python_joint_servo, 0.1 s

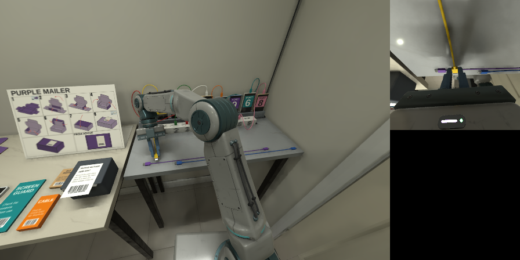R joints -19 33 27 78 2 101 32, 405 308 30, -52 -14 -84, 25 -97 1, 14. Torso joints 220. Head -2 38. Camera 10 147 464, 79 -3 -61, -3 -100 0
arm.servo_j([-0.332, 0.584, 0.476, 1.357, 0.028, 1.756, 0.556])
arm.gripper.move(0.014)
torso.move(0.220)
head.move(-0.033, 0.661)

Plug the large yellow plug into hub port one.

arm.servo_j([-0.333, 0.506, 0.473, 1.363, 0.002, 1.720, 0.563])
arm.gripper.move(0.000)
